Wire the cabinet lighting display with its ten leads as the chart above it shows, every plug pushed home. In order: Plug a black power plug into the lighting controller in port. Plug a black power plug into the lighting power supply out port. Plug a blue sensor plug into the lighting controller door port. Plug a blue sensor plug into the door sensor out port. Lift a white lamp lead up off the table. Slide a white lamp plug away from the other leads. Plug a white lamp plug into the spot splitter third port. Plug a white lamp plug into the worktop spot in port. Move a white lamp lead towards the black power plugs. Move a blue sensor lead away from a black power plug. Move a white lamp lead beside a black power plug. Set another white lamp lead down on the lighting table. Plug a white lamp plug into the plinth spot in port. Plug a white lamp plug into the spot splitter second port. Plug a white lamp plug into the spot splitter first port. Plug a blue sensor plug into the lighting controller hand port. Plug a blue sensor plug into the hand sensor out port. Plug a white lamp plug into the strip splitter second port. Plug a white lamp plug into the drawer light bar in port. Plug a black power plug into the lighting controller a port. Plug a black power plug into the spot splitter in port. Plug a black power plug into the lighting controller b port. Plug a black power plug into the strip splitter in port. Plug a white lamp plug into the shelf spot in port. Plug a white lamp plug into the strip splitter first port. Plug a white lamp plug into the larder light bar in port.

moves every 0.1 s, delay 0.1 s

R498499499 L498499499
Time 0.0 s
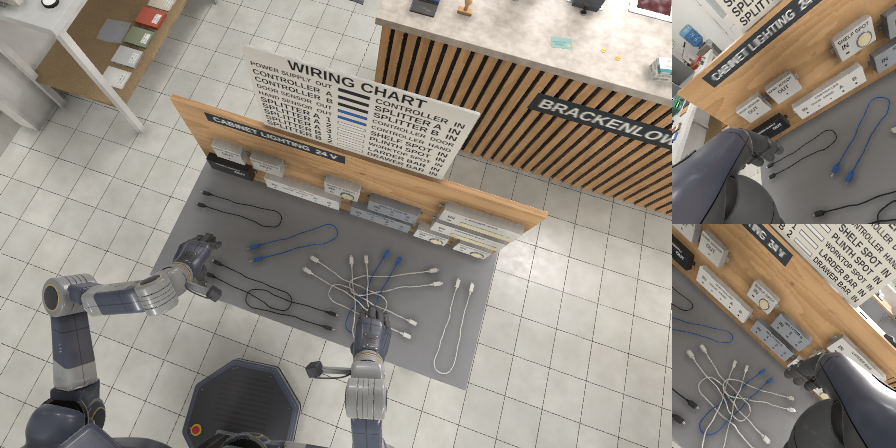C572 R511747260500600500520500598096t515488623i521606624m504606625r487607622l472604602e518757189 L415761306500600500480500402096t515512623i521394624m504394625r487393622l472396602e339744285

Lm500502500
Li498500500m500519499r500511501l500502501
Li496500500m500544485r500542494l502524507
L499500499i495500500m501556462r502564467l506554496
Lm502543456r503553447l507562468
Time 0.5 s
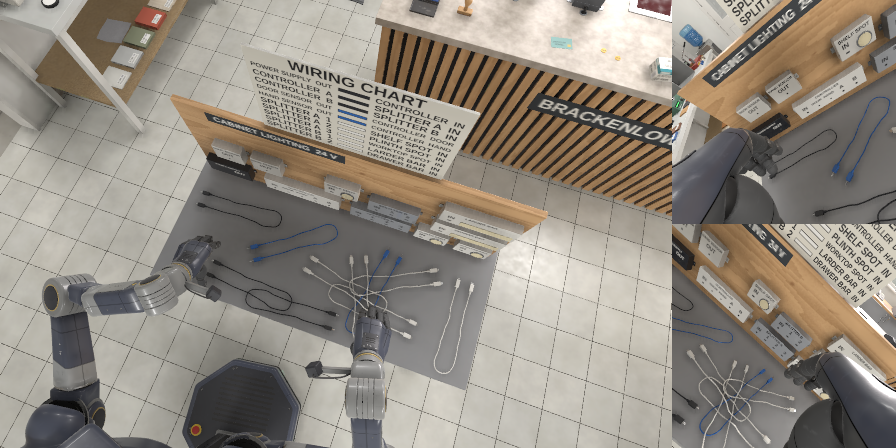C572 R511747260500600500520500598096t515488623i521606624m504606625r487607622l472604602e518757189 L415761306500600500480500402081t515512623i517394624m504437611r488435615l474421609e339744285

Li498500500m502519468r502525453l504539454
Ll502513465
Lm501501493l501500485
Lm500500495r500500498l501500497
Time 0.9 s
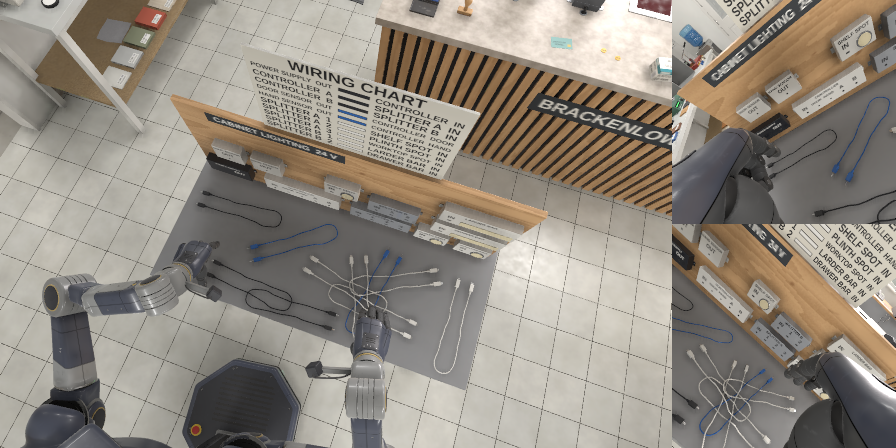C572 R511747260500600500520500598096t515488623i521606624m504606625r487607622l472604602e518757189 L415761306500600500480500402072t515512623i516395624m506456578r490460568l478461564e339744285

Rm500498500 Lr500500498l501500498
Ri498500500m500481499r500489501l500498501 Ll500500498
Ri496500500m500456485r500458494l502476507
Ri495500500m502444462r502436467l506446496 Ll500500498
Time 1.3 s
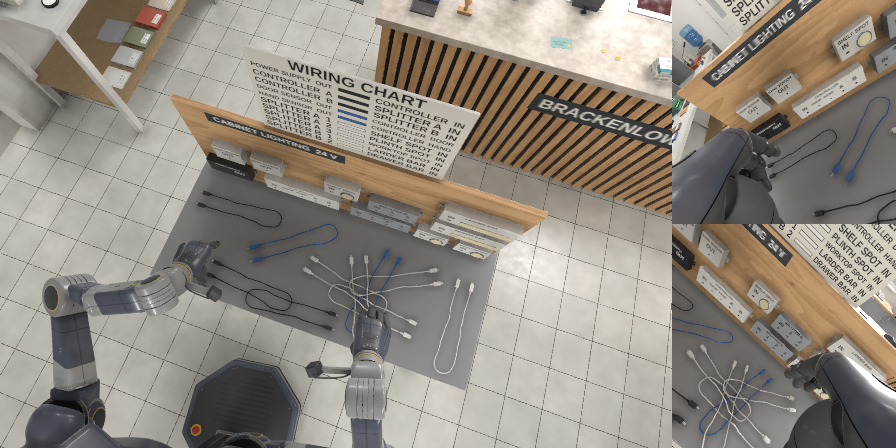C572 R511747260500600500520500598092t515488623i519606624m504586623r487592623l472599605e518757189 L415761306500600500480500402072t515512623i516395624m506456574r490460566l479461562e339744285

Rm502457456r503448447l507438468
Ri498500500m502481468r502476454l504461454
Rm501495486r501496475l502487462 Ll500500499
Rm500499493r500500493l500501484
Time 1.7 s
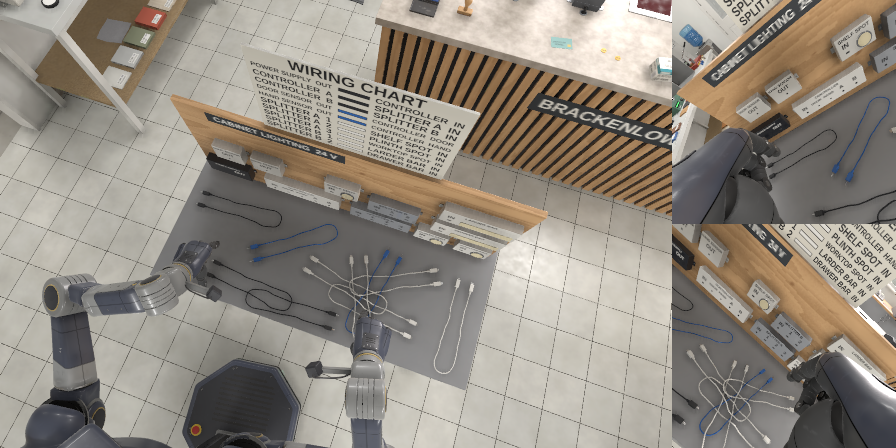C572 R511747260500600500521500598071t515488623i516605624m506544579r490540570l478539566e518757189 L415761306500600500480500402072t515512623i516395624m506456574r490460566l478461560e339744285

Rm500500495l501500495
R499497499r500500498 L498497499
R499490499l500500498e500491501 L498490499e500491500
R498482499l500500499e500483501 L499482499e500483500
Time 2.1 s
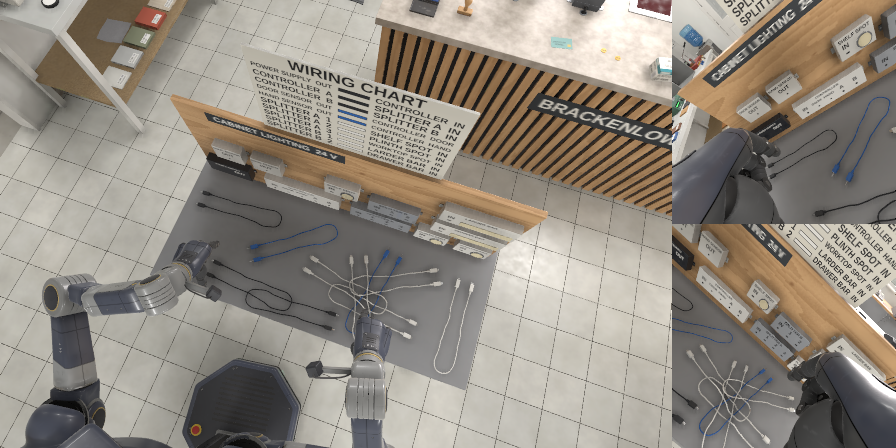C572 R511745260500600500521500598072t515488623i516605624m506544574r490540567l479539561e518755189 L415759306500600500480500402072t515512623i516395624m506456574r490460566l478461560e339743284

R498476498l500500499e500478502 L499476498e501478500
R498474498e500476502 L498474498e502478500
R498475499e500476501 L498475499e501478500
R498477499e500477501 L499477499e501478500
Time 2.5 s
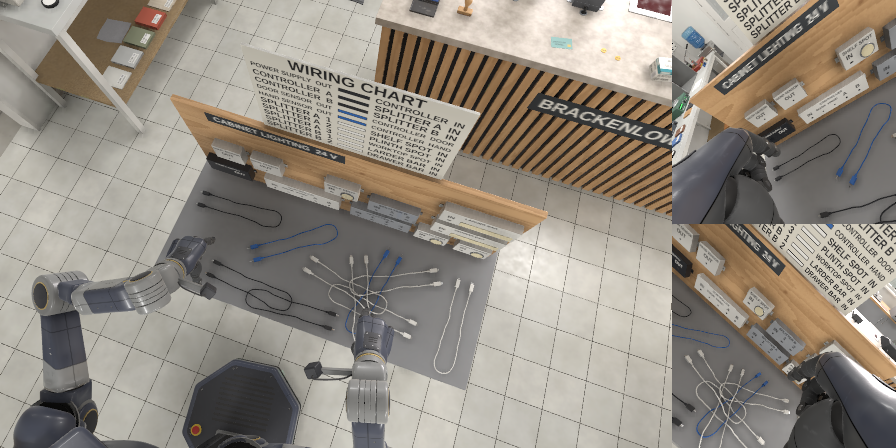C572 R511734260500600500520500598072t515488623i516605624m506544574r490540566l478539560e518744189 L415748306500600500480500402072t515512623i516395624m506456574r490460566l478461560e340733284

R499478499e500479501 L499479499e500479500
R499483499e501483500 L499483499e499482501
R498491499e501490499 L498491499e498489501
R498497499
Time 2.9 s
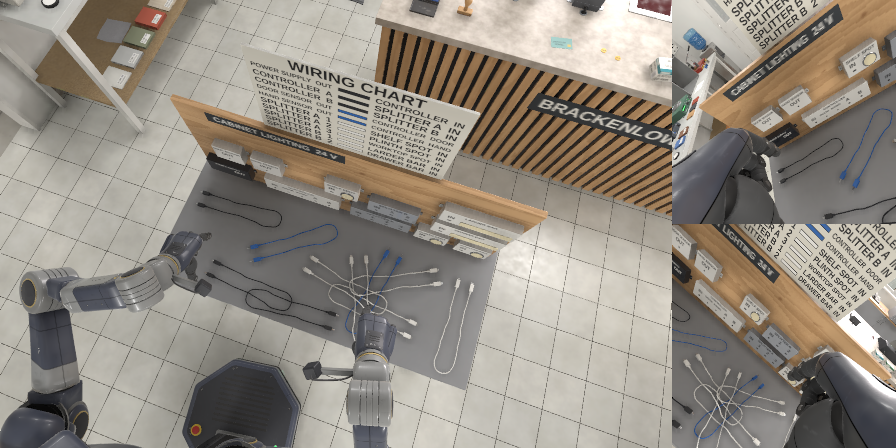C572 R511727260500600500520500598072t515488623i516605624m506544574r490540566l478539560e518737189 L415741306500600500480500402072t515512623i516395624m506456574r490460566l478461560e339725285

hold
hold
hold
R493509502501500502500t500502500i500499500e500502493 L493499486499499496500t500498500i500501500
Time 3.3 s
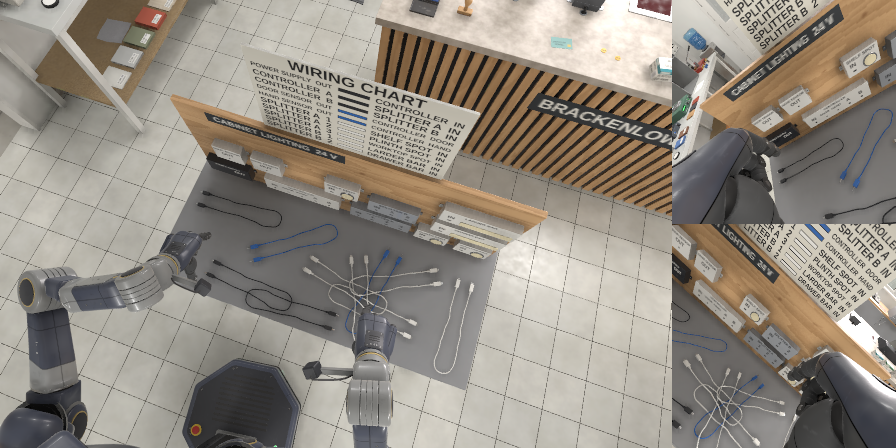C572 R511728260500600500520500598072t515488623i516605624m506544574r490540566l478539560e518737189 L415741306500600500480500402072t515512623i516395624m506456574r490460566l478461560e339725285

R488521507501500504500t500510501i499491501e500506483 L485501474499498491500t500490501i500509501
R482532510501501507500t500512501i499489501e500512485 L472507472498497488500t500488501i500511501e460509498
R479538512502501508500t500515501i500484501e502524494 L461514475497496486500t500485501i500516501e442510492
R477541514503501509500t500514500i500486500e502533500 L454521484497496485500t500486500i500514500e433520486
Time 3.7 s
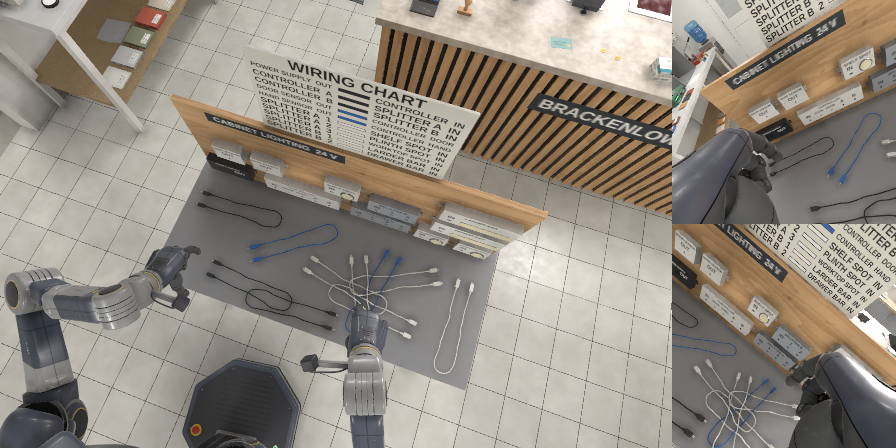C572 R504741265490600502521500598053t515500624i515593625m506544574r490540566l478539560e518743183 L405744295517599498484500401054t515500624i516407625m506456574r490460566l478461560e323729283

R477542515502501509500t500513500i500487500e501535503 L451525492497497485500t500487500i500514500e435540483
R478543515502501509500t500514500i500488500e499536504 L450527498497497484500t499486500i499513500e439556476
R479543515502501509500t500513500i500487500e497536504 L451527500497496484500t500487500i500513500e442564468
R479543514503501509500t500511500i500489500e495539504 L451527501498496485500t500489500i500507500e450568456
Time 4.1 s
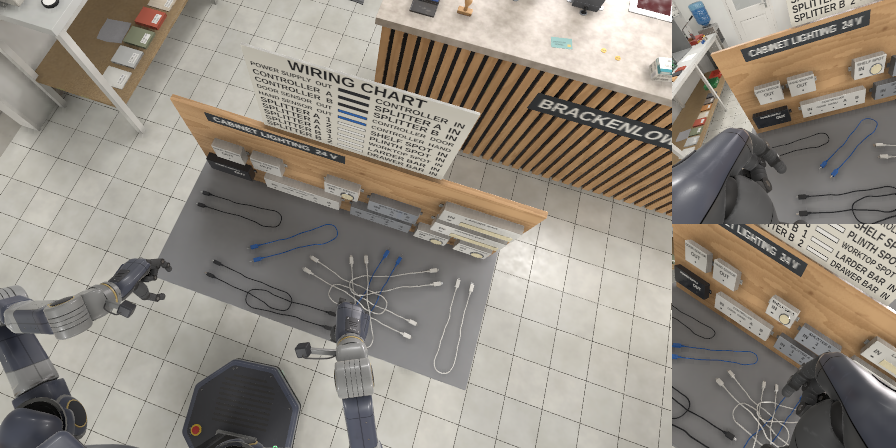C572 R494760272477597505523501597029t515516624i515577625m506544574r490540566l478539560e518759185 L385756294540592495490500401028t515484624i515424625m506456574r490460566l478461560e295751273

R479542513503501509500t500503500i500495500e491544508 L451527501499496485500i500505500
R479542513502501509500t501517496i502482496m500500497r500501498l501500498e489543506 L452527501499496485500t500499500i500503500
R478543514502501508500t500502500i500499500m501500500r500501500l501500500e487539503 L453527502499496485500t500502500i500501500
R479543514503501508500t501512497i502487497m500500499r500500499l500500499e485537500 L453528503499496485500t501493499i501509499m500500499r500499499l501499499
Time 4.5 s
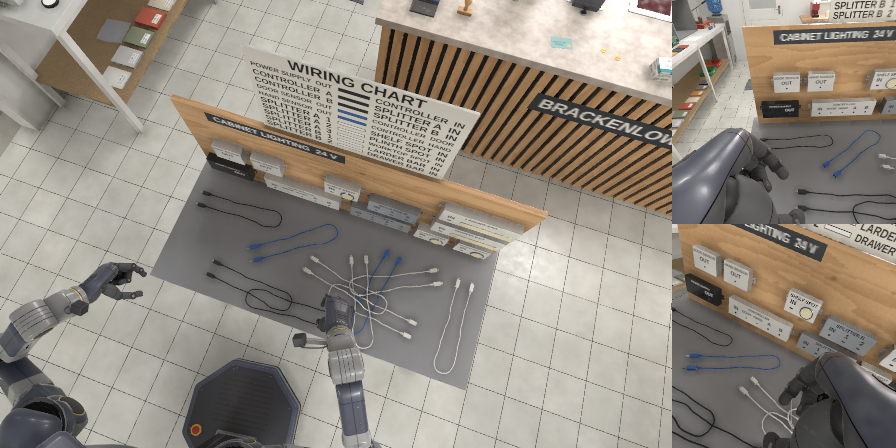C572 R484779279464593509524500597008t516530623i516562623m506544572r490540565l479539559e513777187 L365767295560580497496500400021t515478624i515429625m506456574r490460566l478461560e282783246

R479543514503501509500t500494502i499508502m500500502r500500501l500500501 L453528504500496485500t500498500i500501500m500501500r500499500l501500500e523566439
R480543514502501509500t500495501 L453528504500496484500t500492499i500507499m500500499r500500499l501500499e535557448
R480543514503501508500t499493502 L454529504500497485500t499502500i499497500m500500501r500500501l500500501
R479543514503501508500 L454529504500497485500
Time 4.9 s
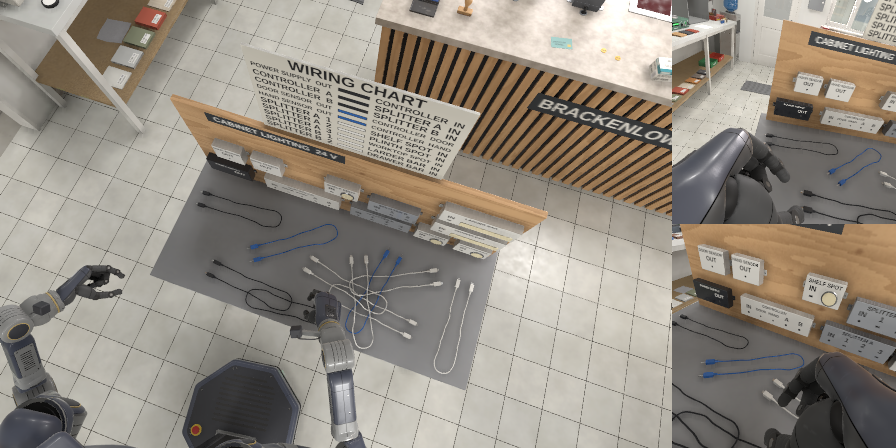C572 R475798286452587513525500597017t515524624i516569625m506544574r490540566l479539560e504793186 L345779298578563501501500400013t515473624i516434625m506457574r490460565l479461559e295808222

R479542514503502509500 L453528504501496485500i499496501e534525479
R480541513502501508500 L453528503501496485500e532520490
R482538512502501507500 L454529503501496485500l500500499e525513497
R485530509502501506500 L455529504501497485500
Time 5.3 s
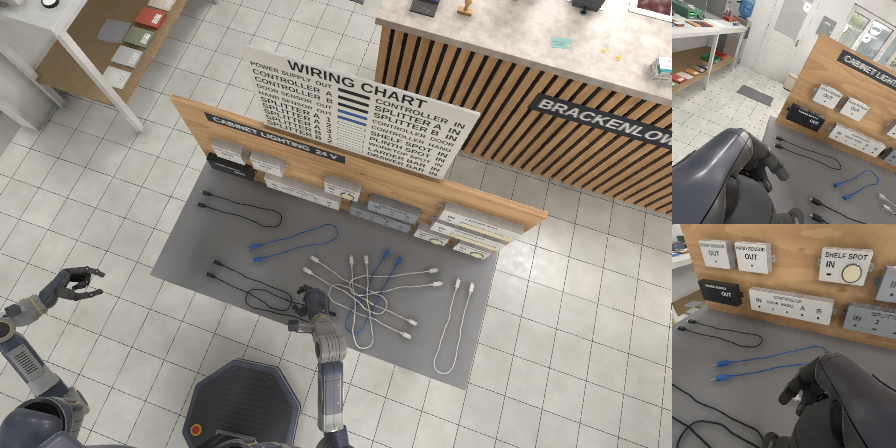C572 R466816292441579516527500596018t515523625i515570625m506544574r490540566l479539560e493806186 L325791300590542507507500400018t515476624i515430626m506457575r490460566l478461560e309817215

R490522506502501504500 L455529504501497485500
R495511503501501502500 L456527503501496486500
L459525503502496487500
L468520502502497490500
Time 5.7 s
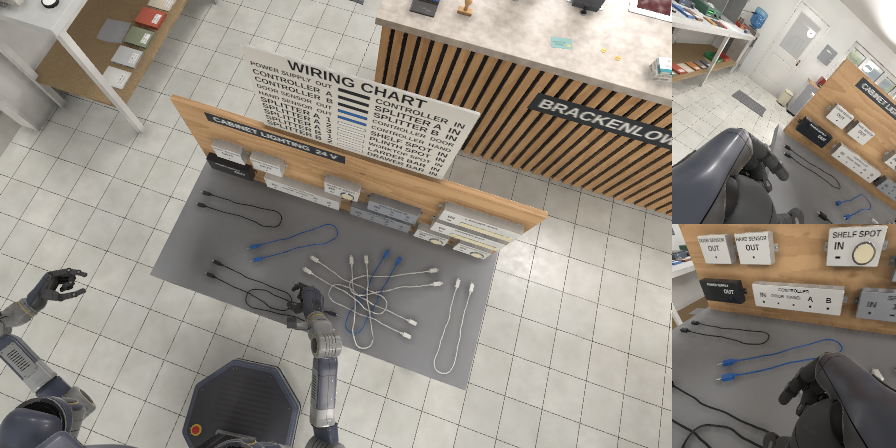C572 R463822294438577518528500596018t515523625i515570625m506544574r490540566l479539560e488810186 L306803303597521512513500401018t515476624i515430626m506457575r490460566l478461559e309817216

L477515501501498493500
L488508500500499496500
hold
hold
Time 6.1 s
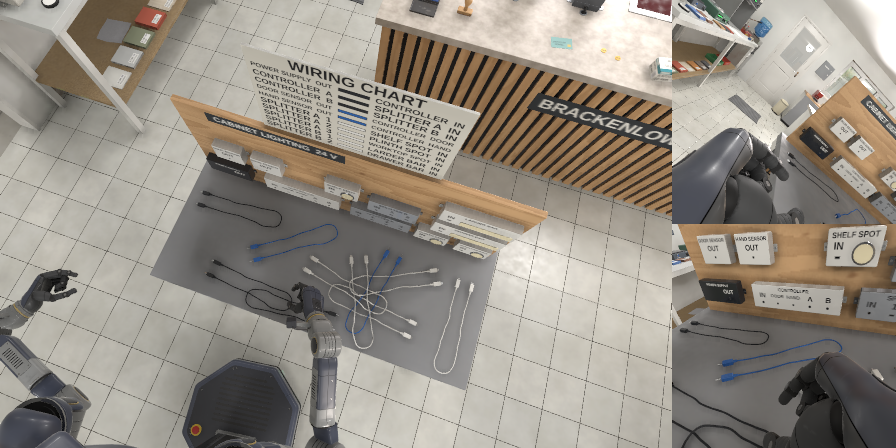C572 R463822294439577518528500596018t515523625i515570625m506544574r490540566l479539560e488810186 L299807303598514514514500401018t515476624i515430626m506457575r490460566l478461559e307816217

hold
R500500499
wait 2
R500499498
hold
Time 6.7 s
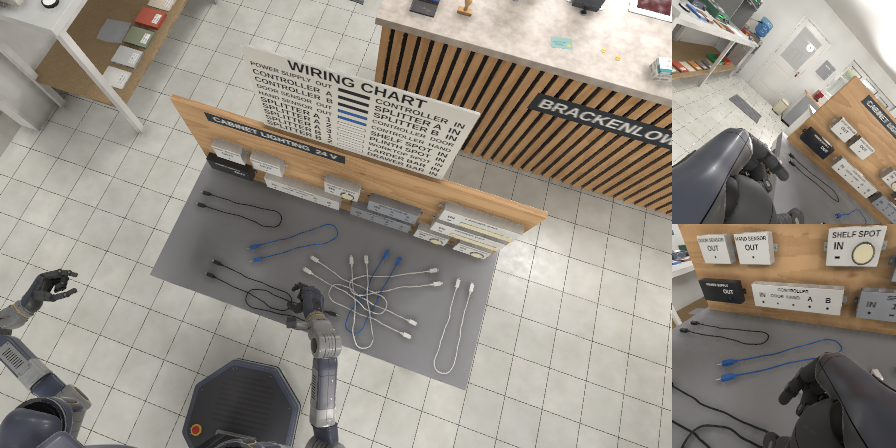C572 R463822294439577518528500596018t515523625i515570625m506544574r490540566l479539560e488810185 L299807303598514514514500401018t515476624i515430626m506457575r490460566l478461559e307816217

hold
hold
B501502499
B504508498
L500499499 B508517496
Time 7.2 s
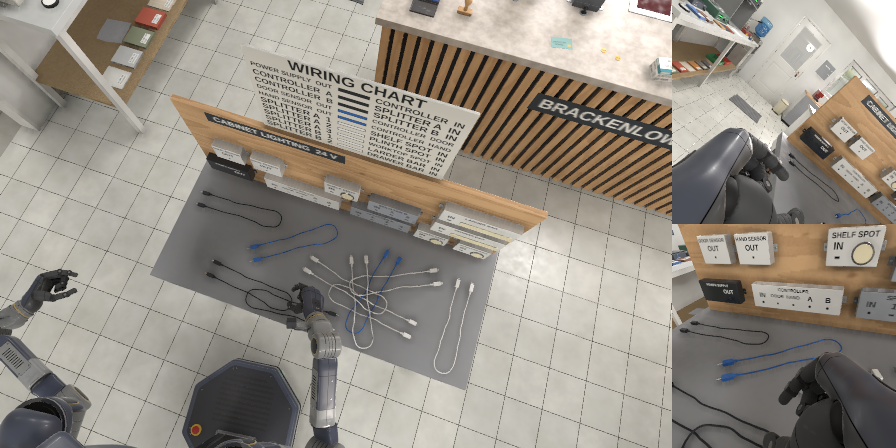C572 R463822294438577518528500596018t515523625i515570625m506544574r490540566l479539560e487810186 L299806304598514514514500401018t515476624i515430626m506457575r490460566l478461559e306816218

B513527493
B517535491
B520542489
B523549488
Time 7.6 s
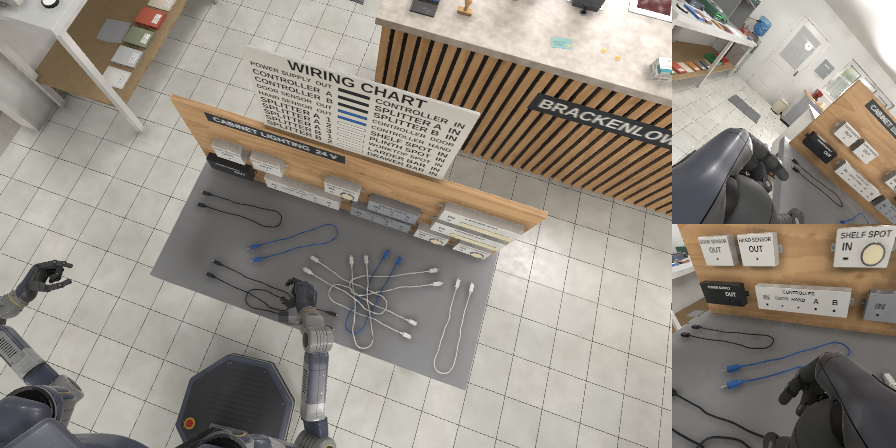C572 R454822301439577519530500595018t515523625i515570625m506544574r490540566l479539560e474810193 L291806314598514512512500401018t515476624i515430626m506457575r490460566l478461559e294816230

B526554487
B528557486
B529559485
B529560484
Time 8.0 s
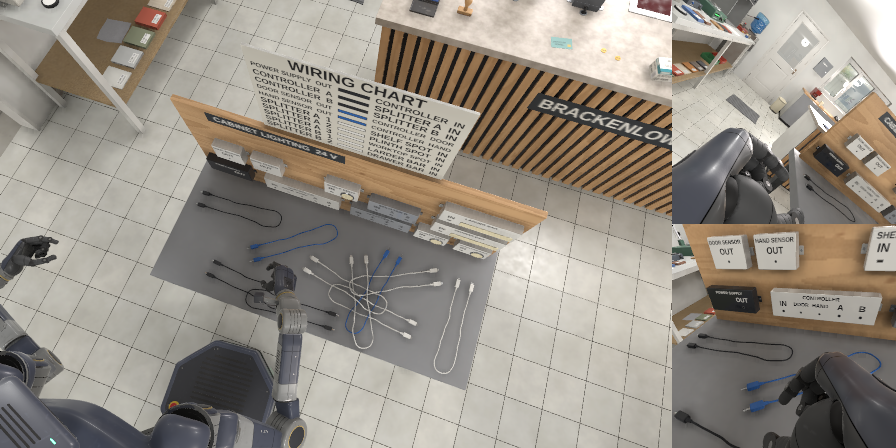C572 R438822315440577522534500594018t515523625i515570625m506544574r490540566l479539560e453810207 L275806335599514508508500400018t515476624i515430626m506457575r490460566l478461559e274816251

B529559484
B528557485
R501500498 B526554486
B523550488
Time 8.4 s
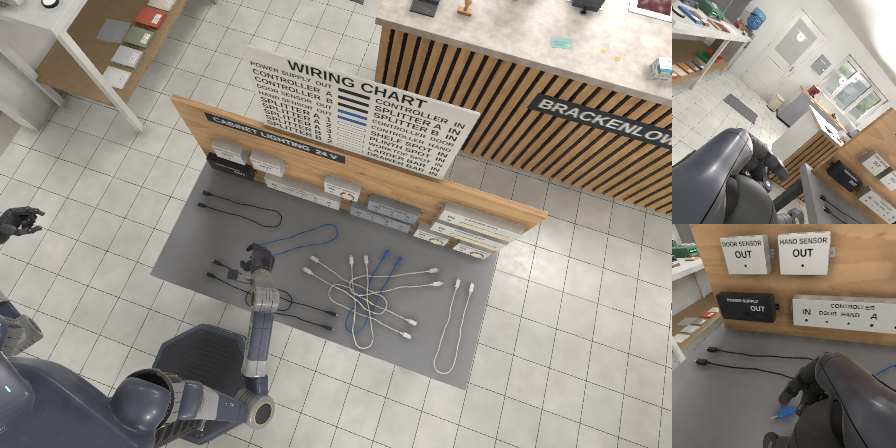C572 R421822331441577525538500592018t515523625i515570625m506544574r490540566l479539560e432810221 L260807358599514503503500400018t515476624i515430626m506457575r490460566l478461559e255816274

B521544489
B518537491
B514528492
B509520495
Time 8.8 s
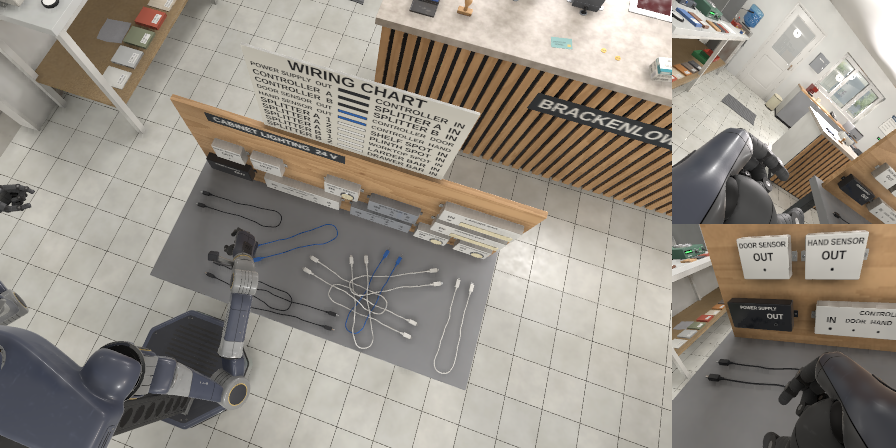C572 R409822342442577526541500591018t515523625i515570625m506544574r490540566l479539560e418810231 L249807375599514500500500400018t515476624i515430626m506457575r490460566l478461559e244816289

L502498497 B505511497
hold
hold
hold
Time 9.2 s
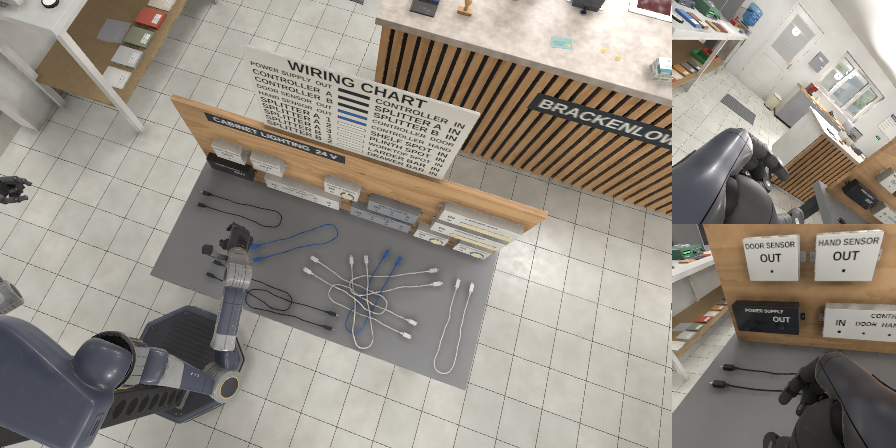C572 R407822344442577527542500591018t515523625i515570625m506544574r490540566l479539560e416810233 L247807378599514499499500400018t515476624i515430626m506457575r490460566l478461559e242816292

hold
hold
hold
hold
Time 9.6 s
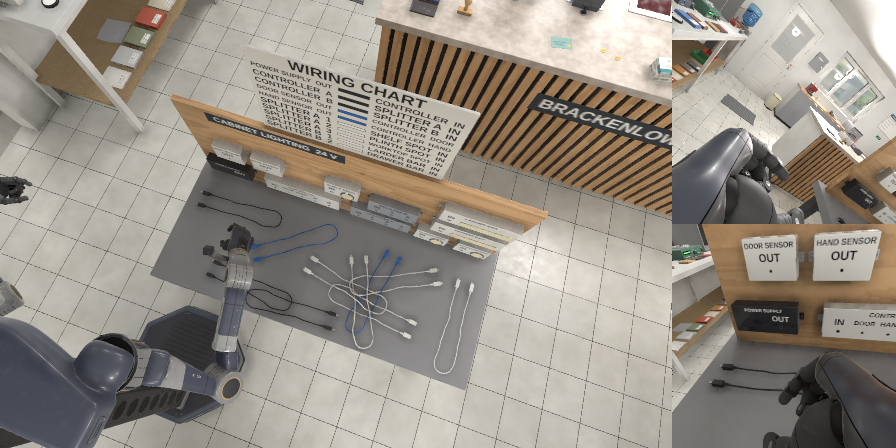C572 R407822344442577527542500591018t515523625i515570625m506544574r490540566l479539560e416810233 L247807378599514499499500400018t515476624i515430626m506457575r490460566l478461559e242816292

hold
R495502508500499500500
R489505519500498500500
R484507529500497500500
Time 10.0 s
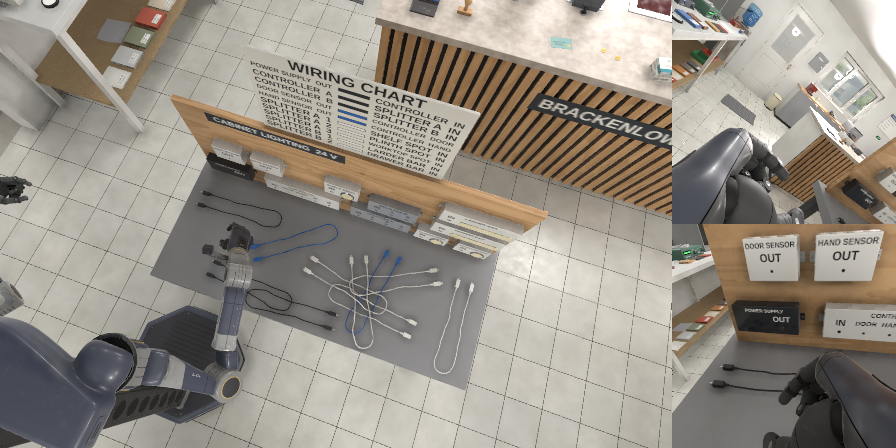C572 R406823347442577526541500591018t515523625i515570625m506544574r490540566l479539560e417809237 L248806378599514499499500400018t515476624i515430626m506457575r490460566l478461559e242816292

R480509535500497500500
R478509538500497500500
R478509538501497500500e509491537
R478510539501497500500
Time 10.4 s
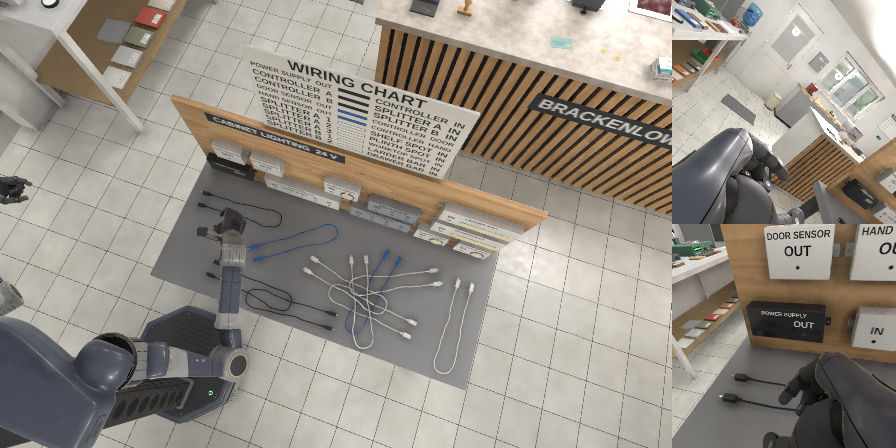C572 R397827363440577523536501593018t515523625i515570625m506544574r490540566l479539560e422806252 L248807378599514499499500400018t515476624i515430626m506457575r490460566l478461559e242816292

R478510539501497500500
R478511539501497500500
R478513538501497500500
R481515533500497500500
